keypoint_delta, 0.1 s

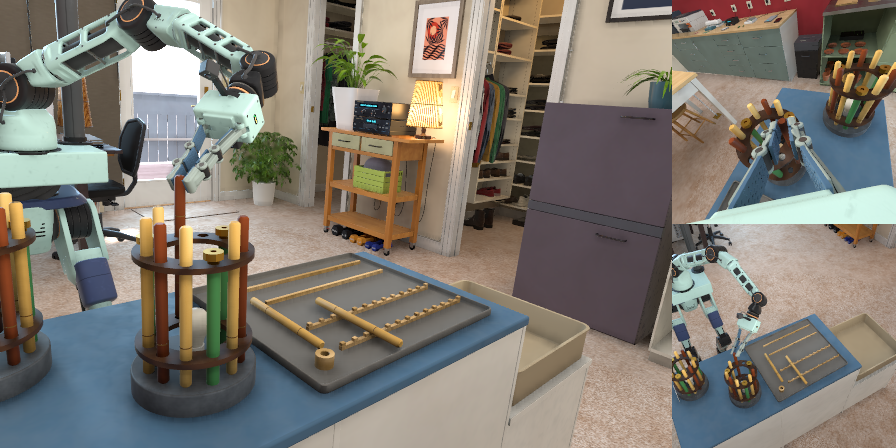R -215 131 716, -25 57 -78, -96 -2 29, 15. Base. Camera 1131, 2 25 97, 100 -7 0

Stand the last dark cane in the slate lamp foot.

R500519500486500504514500496 B500500500
